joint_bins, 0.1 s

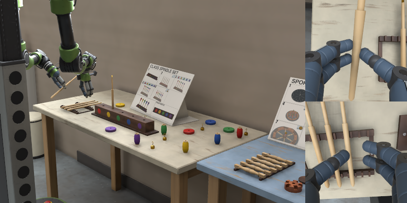R joints -39 12 77 29 -59 122, 465 134 97, 11 0 -99, -7 -100 -1, 18, tips 0 -18 145, 12 17 146, -12 16 146. L joints 41 -4 92 50 -103 36, 452 357 112, 50 -12 -86, -14 -99 5, 7, tips 0 12 145, 12 -12 147, -12 -12 147. Torso joints 741. Base. Camera -1058 -1915 740, 69 68 -26, 70 -71 0

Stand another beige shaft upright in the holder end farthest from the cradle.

128 132 120 130 130 128 37 128 128 128 128 128 128 128 128 128 128 128 128 128 128 128 0 128 128 128 128 128 128 128 128 128 128 128 128 128
